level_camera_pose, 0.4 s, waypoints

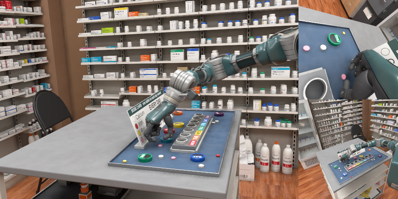R 18 359 988, 0 100 2, -92 1 -39, 14, tips 17 27 107, 17 68 108, 6 43 74, -10 40 66, -21 40 59. Base. Camera 379, -1 21 98, 100 5 0
R504590497500600502408501461014t500500500i500500500m500500500r500500500l500500500 B500500500

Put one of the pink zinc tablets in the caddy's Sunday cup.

R505595497500600502408501462014r500500499
